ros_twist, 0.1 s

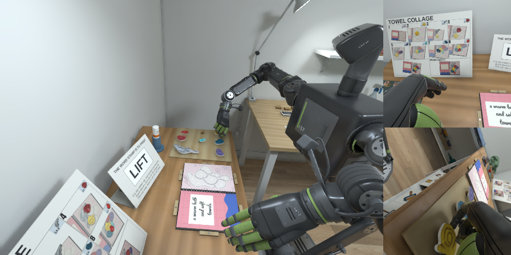R 348 -342 860, 42 0 -91, -1 100 -1, 25, tips 16 18 107, 17 75 107, 6 43 72, -10 40 63, -21 39 57. L 448 297 1059, 11 -46 -88, -97 -25 0, 96, tips 15 12 123, 21 -106 124, 4 -106 125, -13 -107 122, -28 -104 102. Base. Camera 623 543 1454, -12 -85 -52, -99 12 3

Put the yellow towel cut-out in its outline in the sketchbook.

right_twist: {linear: {x: 0.000, y: 0.000, z: 0.000}, angular: {x: 0.00, y: 0.00, z: 0.00}}
right_gripper: {position: 0.011}
right_thumb: {thumb_x: 0.000, thumb_y: 0.000, thumb_z: 0.000}
right_index: {index_x: 0.000, index_y: 0.000, index_z: 0.000}
right_middle: {middle_x: 0.000, middle_y: 0.000, middle_z: 0.000}
right_ring: {ring_x: 0.000, ring_y: 0.000, ring_z: 0.000}
right_little: {little_x: 0.000, little_y: 0.000, little_z: 0.000}
left_twist: {linear: {x: 0.000, y: 0.000, z: 0.000}, angular: {x: 0.00, y: 0.00, z: 0.00}}
left_gripper: {position: 0.096}
left_thumb: {thumb_x: 0.000, thumb_y: 0.000, thumb_z: 0.000}
left_index: {index_x: 0.000, index_y: 0.000, index_z: 0.000}
left_middle: {middle_x: 0.000, middle_y: 0.000, middle_z: 0.000}
left_ring: {ring_x: 0.000, ring_y: 0.000, ring_z: 0.000}
left_little: {little_x: 0.000, little_y: 0.000, little_z: 0.000}
cmd_vel: {linear: {x: 0.000, y: 0.000}, angular: {z: 0.00}}
